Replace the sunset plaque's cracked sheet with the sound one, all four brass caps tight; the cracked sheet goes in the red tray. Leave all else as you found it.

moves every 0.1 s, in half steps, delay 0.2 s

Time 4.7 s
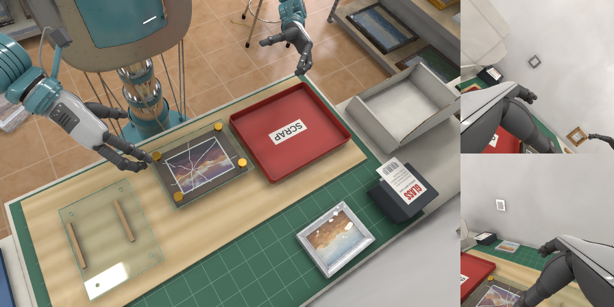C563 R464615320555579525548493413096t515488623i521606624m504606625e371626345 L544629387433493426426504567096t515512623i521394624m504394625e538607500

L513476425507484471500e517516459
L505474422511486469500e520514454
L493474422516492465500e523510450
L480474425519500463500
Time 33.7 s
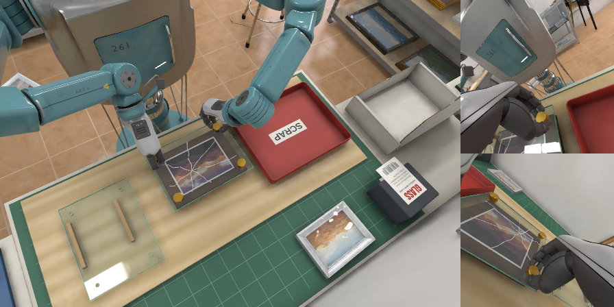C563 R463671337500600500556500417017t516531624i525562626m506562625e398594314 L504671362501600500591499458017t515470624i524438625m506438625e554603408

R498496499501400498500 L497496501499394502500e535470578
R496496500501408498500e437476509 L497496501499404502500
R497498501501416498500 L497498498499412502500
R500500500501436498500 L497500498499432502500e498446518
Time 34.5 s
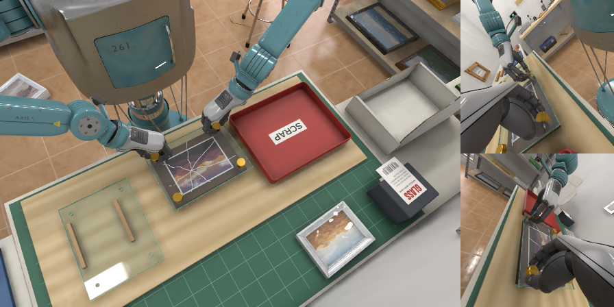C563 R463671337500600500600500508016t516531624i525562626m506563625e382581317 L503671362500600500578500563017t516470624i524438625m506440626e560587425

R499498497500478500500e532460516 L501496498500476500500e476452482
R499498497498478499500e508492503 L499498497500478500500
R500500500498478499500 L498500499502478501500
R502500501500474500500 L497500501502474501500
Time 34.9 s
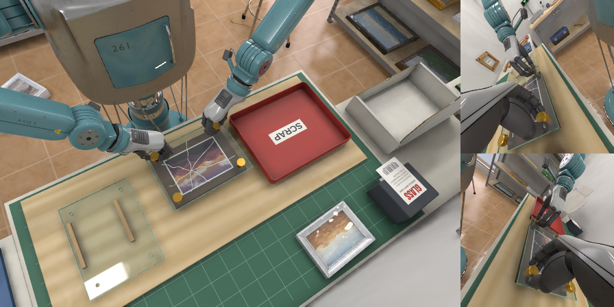C563 R463671337499600500597501524016t515531624i525561626m506563625e388574320 L503671362500600500567500574016t515470624i524438625m506440626e556578422

R501500503500456500500e444610469 L497500501500458500500e540578533
R499498502501438498500 L499498497498442499500
R497498498501426498500 L502496497498426499500
R497498498500410500500t500517494m500494498 L501496498498414499500
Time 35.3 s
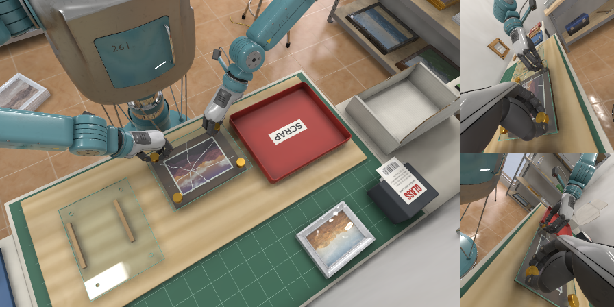C563 R463671337499600500586501552016t515530625i524561626m506562625e379592314 L503671362500600501543499590016t513470624i524439625m506439626e562590427

R497500501500398500500 L501498498498402499500
R497500501503392499500e579532496 L499500497500396500500e472532422
R498500499502392501500 L499498497500394500500t503484495
R498500499500390500500e596510510 L498498499498392499500e442516398
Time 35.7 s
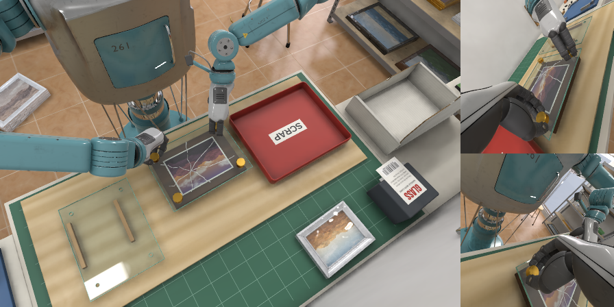C563 R462671337500600500533500594016t514531624i524561626m506563626e390603313 L503671362500600501478499597016t513470624i524439625m506439626e560600418

R497500501498390499500 L498498499498392499500e429514404
R497500501498388499500 L497500498501392498500e428494413
R497500501499406502500e574488522 L497500498501406498500e431476429
R497500501499446502500t503516495 L497498498499446497500
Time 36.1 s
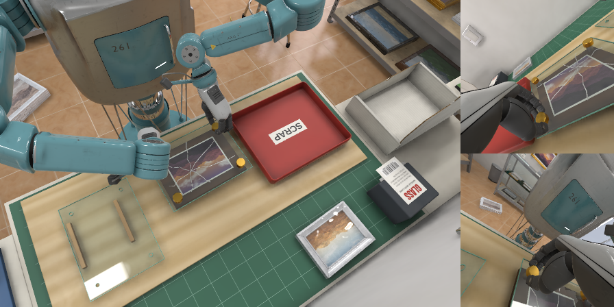C563 R462671337501600501456500590017t514530624i524561626m507562626e409605316 L503671362499600500416499554016t513470624i524439625m506439626e547602399

Lt505484495
hold
L498500499502500501500
Rt501515496i498493498m500495498 Lt504487496i499506498m500507497
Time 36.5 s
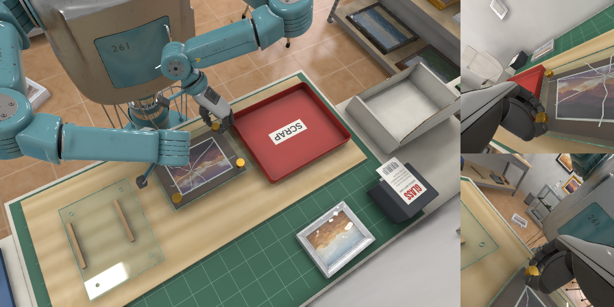C563 R462671337500600501436499577017t515530624i524560626m507562625e414604317 L503671362501600499406501533016t513470624i524438625m506439626e542600394

R500500500497502501500t500506498i499497499m500498499 Lt502495499i499503499m500503499
R503500499497506501500t500499500i500501500m500501500 L502498501500506500500t500501500i500499500m500499500
R503498499498528499500t500499500m500501500 L502498501500528500500t500501500m500499500e515482514
R501498498498554499500t500498500i500501500m500501500 L502500501502552501500t500501500i500498500m500498500
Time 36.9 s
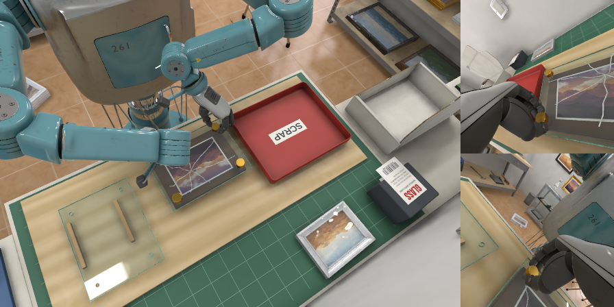C563 R462671337500600501437499578019t515529624i524562626m507563626e415604317 L503671362500600499406501534018t514471624i524437625m506438626e542600394

R498500499500578500500t500498500i500501500m500502500e442496484 L503500499502578501500t500502500i500498500m500498500
R500500500500596500500t500496500i500504499m500504499 L502500501502596501500t500504500i500496500m500495500
R500498500500606500500t500493500i500510499m500508499 L502498501500604500500t500507500i500493500m500492499e560470584
R498500499500608500500t500495500i499509499m500506500e407488490 L502500501500606500500t501506500
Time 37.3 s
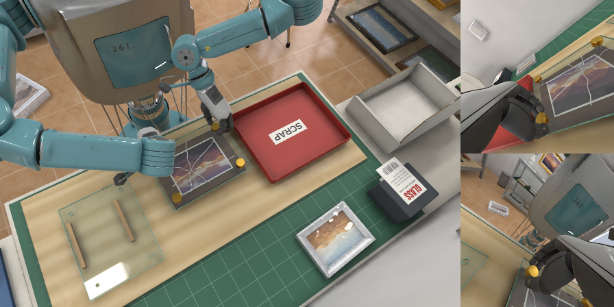C563 R463671337500600500484500599024t515526624i525564626m507566626e403603314 L503671362500600500435500576025t514474624i524435625m506435626e550595404

R498500499500608500500t500498500i499505500 L500500500502604501500t501502500
R499498502500606500500e417470503 L500500500502602501500e539488583
R499498502501598498500i500499500 L500500500502594501500
R502498501501588498500e462444511 L500500500501586503500
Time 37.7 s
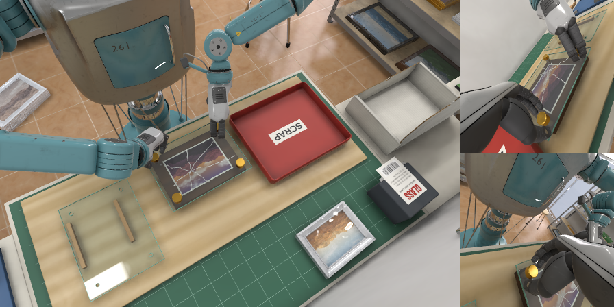C563 R462671337499600499558501581035t515522624i524572625m507572625e385599313 L503671362501600501504499600035t514479624i524429625m506428625e560590421

R503500499501572498500 L500498500499570502500
R502498501501550498500 L501496498499546502500
R502498501502534501500 L501498498499530502500
R500500500502526501500 L500500500500526500500e472462477
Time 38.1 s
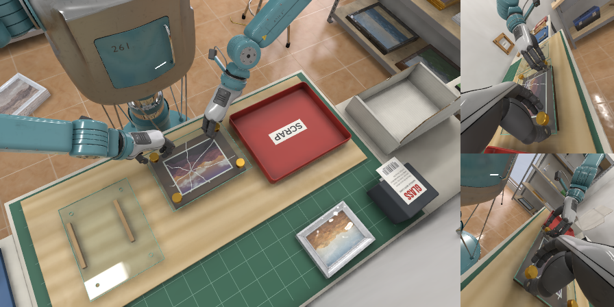C563 R463671337500600500591500542035t515522624i524572625m507572625e380588315 L503671362500600500552500585035t515478624i524429625m506428625e558581424

R500500500500524500500 L500502500500524500500e475466479
R500500500500524500500e517466511 L501500498500522500500e487486487
R499500502502524501500 L501500498500524500500
R500500500502524501500 L498500499500526500500
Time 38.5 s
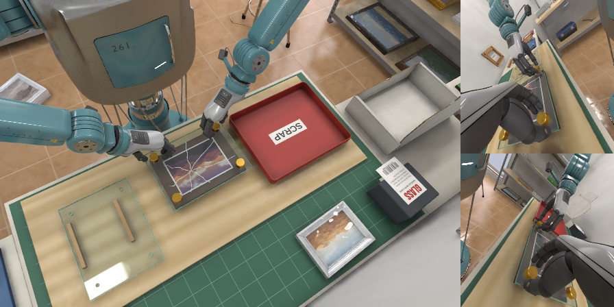C563 R463671337500600500597500525035t515522624i524572625m507572625e384579318 L503671362500600500566500575035t515478624i524429625m506428625e553574420

R502500501500536500500e462558485 L497500501500538500500
R502500501500554500500e468548487 L499500502500556500500e543616525
R499500497498568499500e472584484 L501500503500570500500e526610507
R502498497497580501500 L505500503500584500500
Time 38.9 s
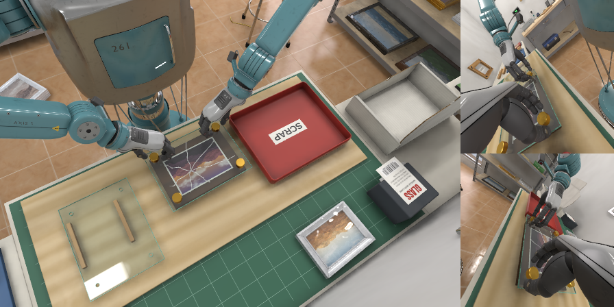C563 R462671338499600501600501498035t515522624i524572625m507572625e379587316 L502671361500600500584500554035t515478624i524429625m506428625e561591424

R498500496500592500500 L502500501500596500500
R499500497498600499500e573530490 L501500498500604500500
R500502500500604500500 L501502498500608500500e456520417
R501500503500606500500e613514502 L500502500500610500500
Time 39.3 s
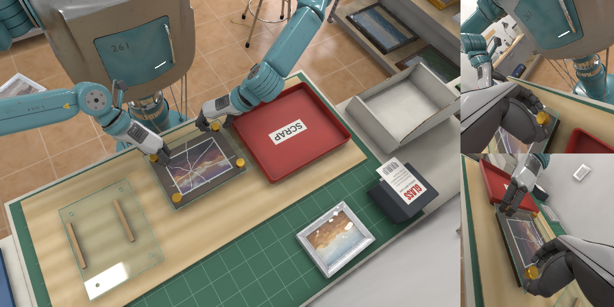C563 R462671337500600501579501439035t515522624i524572625m507572625e384600313 L503671362500600500600500491035t515478624i524429625m506428625e559603416

R499502502499606502500e617512511 L500500500500610500500
R499502502498608503500e611510520 L500502500500610500500
R500502500498604503500e603484529 L501502498499604497500e440486435
R499502502499570502500e569472523 L500502500499570497500
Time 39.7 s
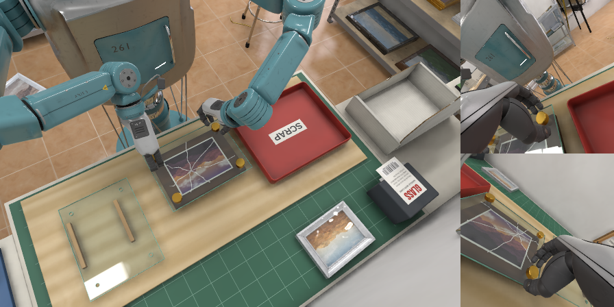C563 R463671337501600501515501401035t515522624i524572625m507572625e406603315 L503671362499600500564501423035t515478624i524429625m506428625e548605400

R498500499499530502500
hold
hold
hold
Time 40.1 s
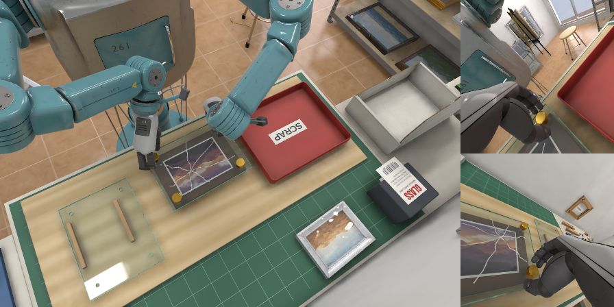C563 R462671337500600500483500401035t515522624i524572625m507572625e415599318 L503671362500600500537500407035t515478624i524429625m506428625e543604395

Rt500504500i500496500m500494500 Lt501495500i500504500m500505500
hold
Rt500504500i500496500m500494500 Lt500495500i500504500m500505500
Rt500504500i500496500m500494500 Lt500496500i500504500m500505500
Ri500496500m500494500 Lt500497500i500504500m500505500
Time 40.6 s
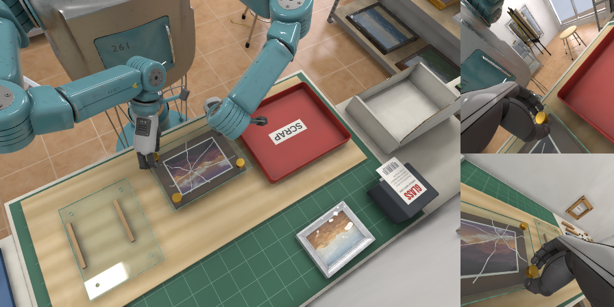C563 R462671337500600500484500401026t515526624i524568625m507566626e415599318 L503671362500600500538500407026t515474624i524433625m506433625e543604395

Rt500504500i500496500m500499499 Lt500497500i500505500m500505500
Rt500504500i500495500 Lt500496500i500505500m501500500
Rt500499500i499500500m499498499 Lt500501500i500501500m500501499
Rt500505498i499498499m499493498 L501500498t500495499i499502499m500504498
Rt501510497i499495498m499491497 Lt501490497i499505498m500508497
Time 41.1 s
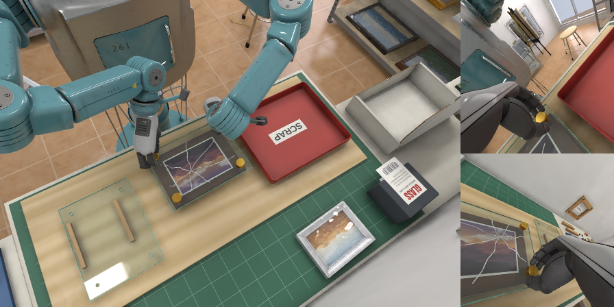C563 R462671337500600500484500401021t515529624i524565626m507565626e415599318 L503671362500600500538500407020t515471624i524436626m506435626e543604395

R502500501500488500500t501512497i499494498 L501500498500490500500t501488496i499506498
R500500500500462500500t501512497i499494498m500492497 L500498500500464500500t501488496i499507498m500508497
R500498500500434500500t501513496i499493498m500491497 L502498501500434500500t501487496i499508498m499509497e537498536
R500498500500412500500e428470482 L500498500500410500500t502486496
R498498499501398498500t500514496 L500498500500396500500
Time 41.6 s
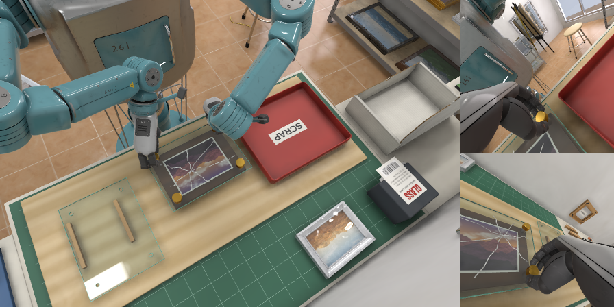C563 R462671337500600500502500400017t516531624i523563625m506562625e410597316 L503671362500600500553500415017t515469624i524437625m507436625e546604398

R498498499501394498500m500491497e391472489 L500498500500390500500e558490580
R498498499500394500500 L498498499500390500500
R500498500500396500500e406474506 L498498499500392500500e541476577
R500498500500402500500e424480508 L498496499497396501500
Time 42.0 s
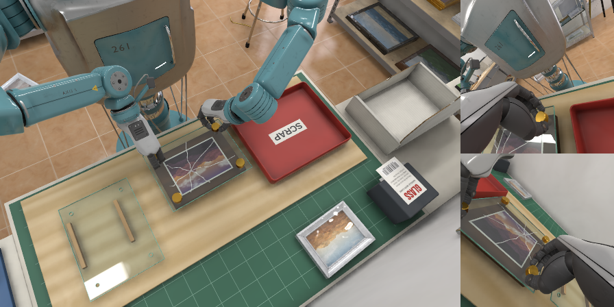C563 R462671337500600500568500426017t516531624i524563625m506562626e390592314 L503671362501600500596499473017t515469624i524437625m506437625e557602413

R499498502503412499500 L498496499497406501500
R499498502503422499500e484462514 L498498496499416502500
R500498500501442498500t499514496 L498498496499440502500
R500498500501464498500e507474507 L498496496499462502500e490454501
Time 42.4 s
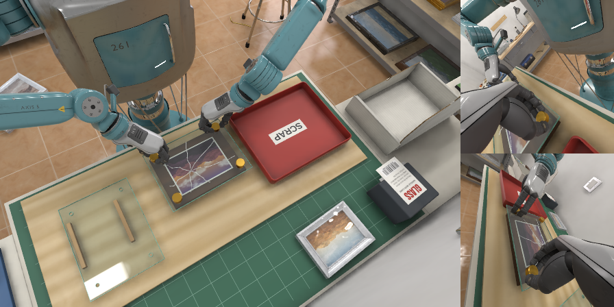C563 R462671337499600500599501485017t516531624i524563625m507562626e379586316 L503671362501600500591499542017t515469624i524437625m506438625e561593424

R500498500500474500500e526458512 L498496496500474500500e483450489
R499500502500476500500 L498498496500478500500e476446482
R499498502500478500500e542446520 L499498497500478500500
R500498500500480500500e522476510 L500498496500476500500t502484495m500505497e478458486
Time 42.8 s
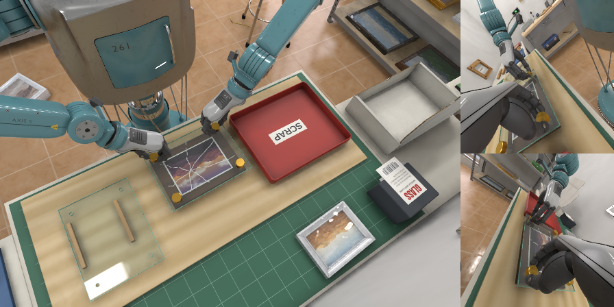C563 R462671337500600500599500513017t516531624i524563625m507562626e384577319 L503671362500600500575500566017t516470624i524438625m506439625e558583423

R501498498500478500500 L499496497500476500500
R500500500500476500500 L497498498500478500500
R501500503500462500500e447594471 L497500498500466500500e531558525
R499500502500444500500e447624471 L497500498500446500500e543592533
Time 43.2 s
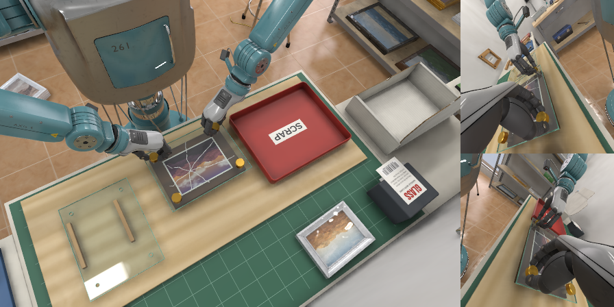C563 R462670337500600500596500528017t516530624i524563625m507562626e384578318 L503671362500600500564500577017t515470624i524438625m506438625e557579422

R497498501501430498500 L500498496498432499500
R496500500500416500500t499516495 L500496496498418499500
R496500500500402500500 L500496496498406499500
R497500501501394498500 L500498496498398499500e475538432
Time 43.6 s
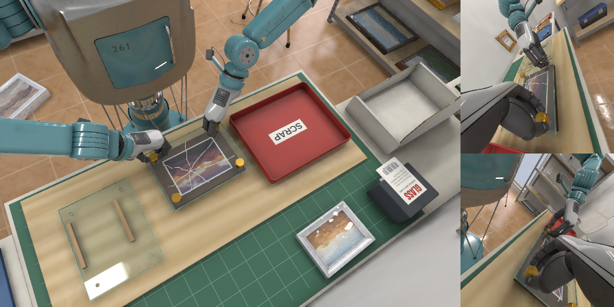C563 R462670337500600500577500564017t515530624i524562625m507562626e380599313 L502671362500600501529499596017t515470624i524438625m506438624e562595426

R498500499501392498500 L500498496498396499500
R498500499500390500500e597514505 L499498497498392499500e444514399
R497502501499390502500 L499500497499390497500e435512398
R497500501499390502500 L499498497501390498500e428506408
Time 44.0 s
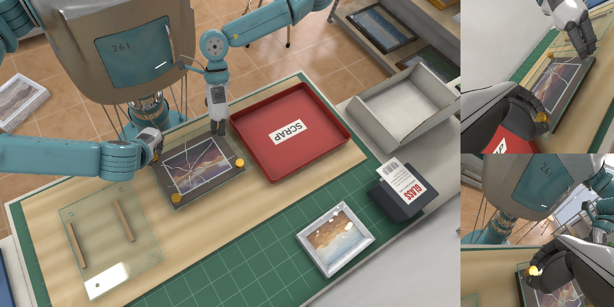C563 R462670337501600500512500599017t514530624i524562625m507562626e397605313 L502671362499600500459499591017t515470624i524438625m506438625e555601410

R497500501499394502500e586488522 L497498498501394498500e423484420
R497502501499428502500 L497498498500428496500e442476446
L498498499500470496500
R497502501497494501500
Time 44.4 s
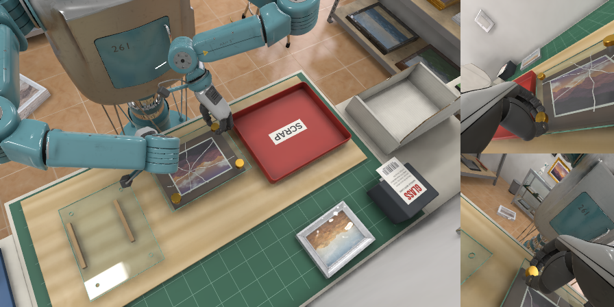C563 R462670337500600501441499580017t515530624i524562625m507562626e413604317 L502671361499600499408499539017t514470624i524438625m506437625e542599394

hold
hold
R498500499500504500500t500509497i500498499m500496498 L500498500503502499500t503491498i499504499m500504499
R501502498500510500500t500501500i500499500m500499500 L502498501503508499500t500499500i500501500m500501500
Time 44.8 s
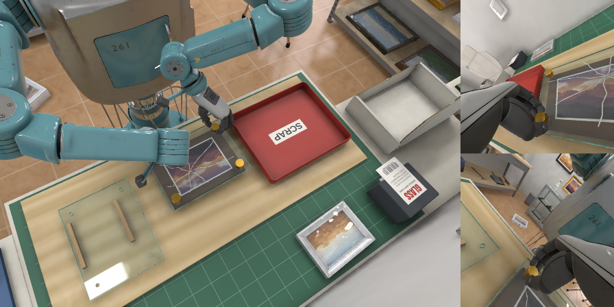C563 R462671337500600501436499576017t515530624i523562625m507562626e414604317 L502671361500600499406500533017t514469624i524438625m506437625e541599394

R501502498498532499500t500499500i500501500m500501500 L502498501500532500500t500501500i500499500m500499500
R501500498497558501500t500498500i500501500m500501500e458498487 L502498501500558500500t500501500i500498500m500498500
R499500497497584501500t500498500i500502500m500502500 L502498501500582500500t500502500i500498500m500497500e544470550
R498500499500600500500t500498500i500502500m500502500 L502500501501598498500t500502500i500498500m500497500
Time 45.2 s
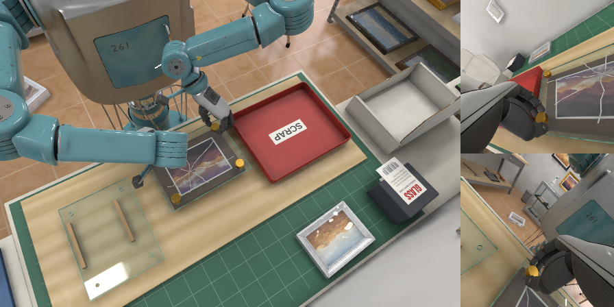C563 R462671337500600501448500586020t514528624i524563625m507563626e410604316 L502671361500600499412500547020t514471624i524437626m506436625e545597397

R498500499500606500500t500494500i500508500m500509499e406492487 L502500501501604498500t500506500i500493500m500494500e561472582
R498500499500608500500t501495500m500508499 L500500500502604501500t501506500
R500498500500606500500i500505500m500505499e406476499 L500498500502604501500t501504500e546476591
R499500502500604500500 L500500500500600500500
